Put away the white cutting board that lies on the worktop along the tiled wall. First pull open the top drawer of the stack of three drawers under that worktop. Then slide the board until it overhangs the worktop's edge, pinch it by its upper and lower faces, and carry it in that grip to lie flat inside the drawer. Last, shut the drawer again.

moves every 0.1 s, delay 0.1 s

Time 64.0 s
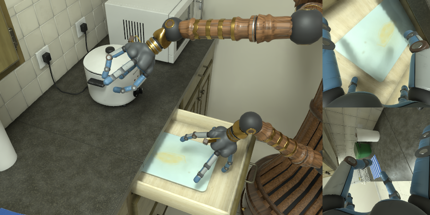C542 R458673480423554467563564457039t500470679i645500659m500529679r354500658e612617474 L546764473449584519421445529195t500610679i646500657m500389678r354500658e670760459

hold
L501500500
L500501500
L500500500
hold
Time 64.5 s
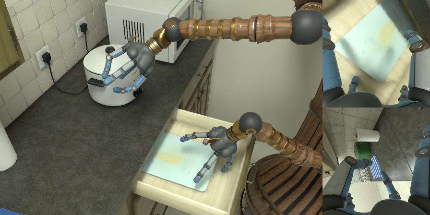C542 R458673480423554467563564457039t500470679i645500659m500529679r354500658e612617474 L546764473449584519421446529195t500610679i646500657m500390679r354500658e670760459

hold
hold
L502491501501502503500
L502481501503503507500
L504471499504505510500
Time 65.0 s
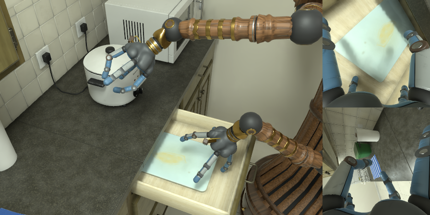C542 R458673480423554467563564457039t500470679i645500659m500529679r354500658e612617474 L546761473447582521424443530195t500610679i646500657m500390679r354500658e671760458

L506464497505506512500
L512460492505506511500
L517459486505506508500
L520459481504507506500
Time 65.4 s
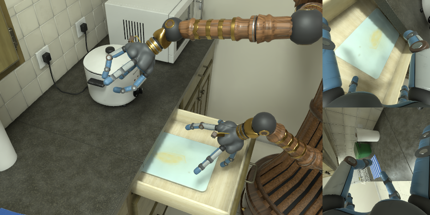C542 R458673480423554467563564457039t500470679i645500659m500529679r354500658e612617474 L549745470437571531437429531195t500610679i646500657m500390679r354500658e674761456

L521461478503507505500
L525469473503506505500
L529478468503506504500
L532486464503506503500
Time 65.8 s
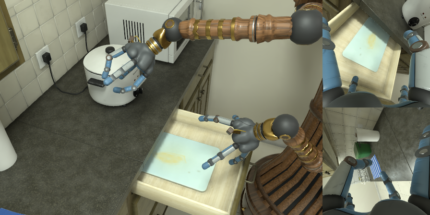C542 R458673480423554467563564457039t500470679i645500659m500529679r354500658e612617474 L559730460434564540446423534195t500610679i646500657m500390679r354500658e674761452

L532493462503506503500
L530501465503505503500
L526509470503504503500
L517524481
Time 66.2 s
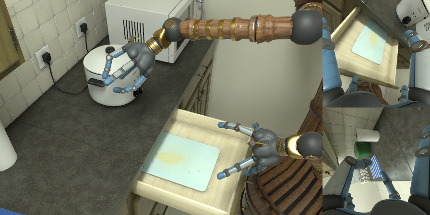C542 R458673480423554467563564457039t500470679i645500659m500529679r354500658e612617474 L572728444434558548453419534195t500610679i646500657m500390679r354500658e681762449

L507535492500502500500
L497532501500501500500
L488522505
L478510510501498501500
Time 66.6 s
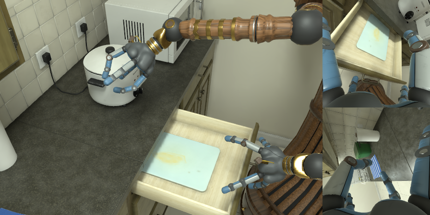C542 R458673480423554467563564457039t500470679i645500659m500529679r354500658e611617474 L574740441435557550455418534195t500610679i646500657m500390679r354500658e689764451

L468501514501497502500
L459498517502496504500
L450498521504496507500m504514507
R499501502 L446498523504496510500m505520510
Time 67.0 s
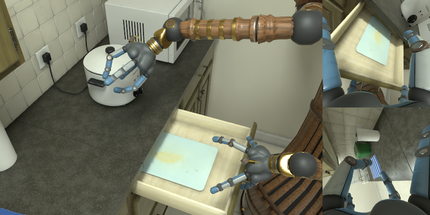C542 R458673479423554467563564457039t500470679i645500659m500529679r354500658e611617474 L560741445432556548453417531195t500610679i646500657m496375671r354500658e682762451

R499501503 L446498523504496511500m506523511
L447498522505496511500m507526511
R501498501 L449497521505495511500m507526510
R501498500500500500500 L450496521505495511500m506526509
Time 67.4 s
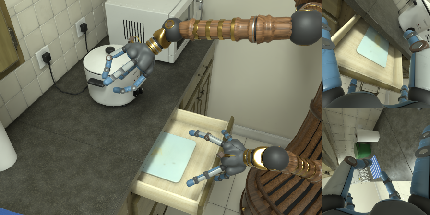C542 R458673480423554467563564457039t500470679i645500659m500529679r354500658e611617474 L537741454426548546458413524195t500610679i646500657m498381675r354500658e673760452

L450496521505495511500m506527509
L451495520504495511500m506527508
L453495519503495511500m506528508
L458495518503496510500m505528508
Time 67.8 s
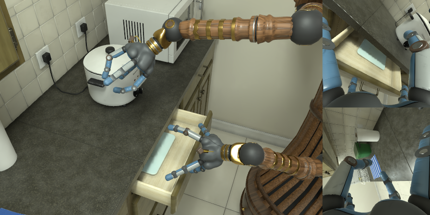C542 R458673479423554468563564457039t500470679i645500659m500529679r354500658e612617474 L517740461419539543464408517195t500610679i646500657m500386677r354500658e664757453

L463494516502496509500m505527508
L466495515502496508500m504525507
L467495515502497507500m503523506
L468495514501497507500
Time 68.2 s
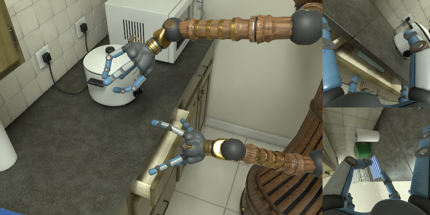C542 R458673480423554468563564457039t500470679i645500659m500529679r354500658e612617474 L501740467414533540469406513195t500609679i646500657m502391679r354500658e656754455

L469495514501497507500m502522506
L474495512502497507500
L481495509m501521505
L487495507
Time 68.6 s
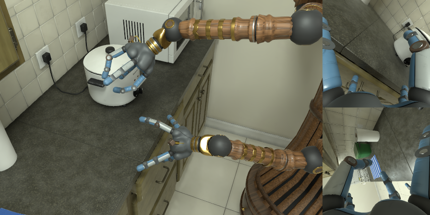C542 R458673480423554468563564457039t500470679i645500659m500529679r354500658e612617474 L490740471412530537472404510195t500609679i646500657m502394680r354500658e650751457

R502499501 L491495505m500518504
L493495505m500516504
L493495505m500515504
L493495505m500515504
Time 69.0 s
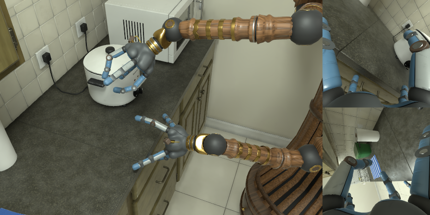C542 R458673480423554468563564457039t500470679i645500659m500529679r354500658e612617474 L487740472412529537473404510195t500609679i646500657m501394680r354500658e648750457

L494495505m499514504
L495495504m499513504
L496495504m499513504
L496496504501500504500m499512504
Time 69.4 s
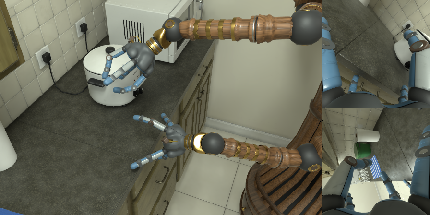C542 R458673480423554468563564457039t500470679i645500659m500529679r354500658e612617474 L485740473412529536473404511195t500609679i646500657m500393680r354500658e647749457

L495496505m500512504
L495496505
L495497505m500512504
L494498505
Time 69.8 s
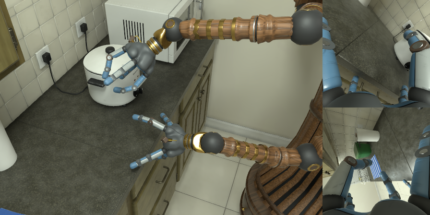C542 R458673480423554468563564457039t500470679i645500659m500529679r354500658e612617474 L485739473412530536472405511195t500609679i646500657m500391679r354500658e646749458

L494498506
L494498507m501513504
L493498507
Lm502514504
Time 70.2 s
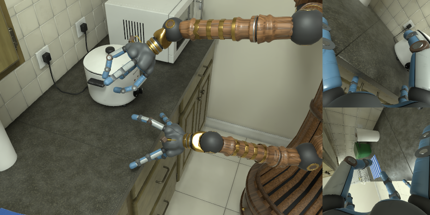C542 R458673480423554468563564457039t500470679i645500659m500529679r354500658e612617474 L484739473412531536471405511195t500610679i646500657m499390679r354500658e645748458

hold
hold
Lm502514505
L496497506
L501495504502501506500
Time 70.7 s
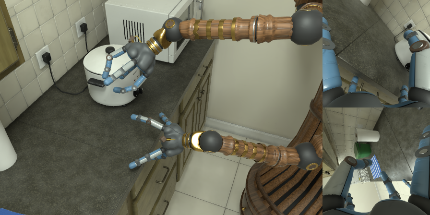C542 R458673480423554468563564457039t500470679i645500659m500529679r354500658e612617474 L484739473412532536471405511195t500610679i646500657m499389678r354500658e645748458

L508492501501501504500m502515506
L519487496500500501500
L529483491499500498500
R503498501 L533484488498500496500m499496499
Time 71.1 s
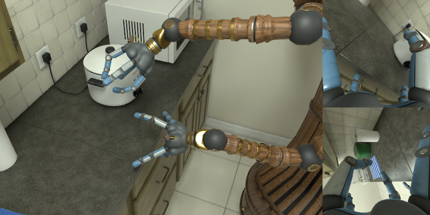C542 R457673480423554468563564457039t500470679i645500659m500529679r354500658e612617474 L491735471413534535469406513187t500610679i646500657m501403684r354500658e649751457

R502498500 L534483486498500495500m499489496
L534485486498500494500m499488496
R500500501 L532484487498501494500m499492497
L532484488497501493500
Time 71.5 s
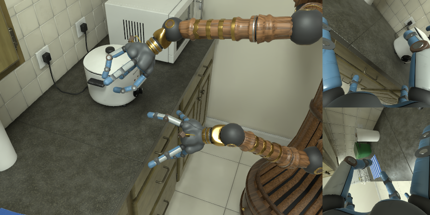C542 R458673480423554468563564457039t500470679i645500659m500529679r354500658e612617474 L506729465416541534462409516195t500609679i646500657m500392680r354500658e653753456

L531485488497500493500
R502499501 L526488490498500494500
L518491493499501496500
L509494497
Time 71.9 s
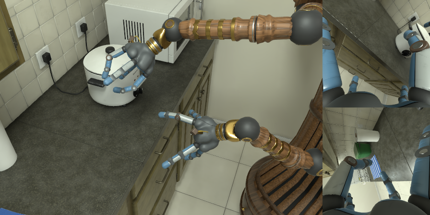C542 R458673480423554468563564457039t500470679i645500659m500529679r354500658e612617474 L517724461419549533455413518195t500610679i646500657m500391679r354500658e654753454

L503497499500500499500
hold
hold
hold
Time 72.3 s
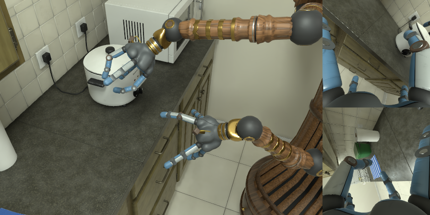C542 R458673480423554468563564457039t500470679i645500659m500529679r354500658e612617474 L517724460420549533454413518195t500610679i646500657m500391679r354500658e654753454

hold
hold
L501499501
hold
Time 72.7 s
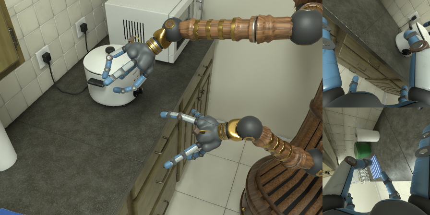C542 R458673480423554468563564457039t500470679i645500659m500529679r354500658e612617474 L517724460420550533454413518195t500610679i646500657m500391679r354500658e654753454

hold
hold
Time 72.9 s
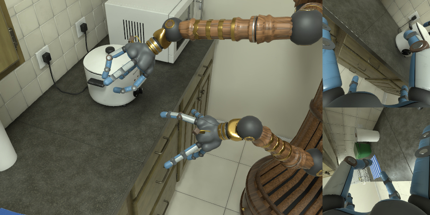C542 R458673480423554468563564457039t500470679i645500659m500529679r354500658e612617474 L517724460420550533454413518195t500610679i646500657m500391679r354500658e654753454

L501499501
done
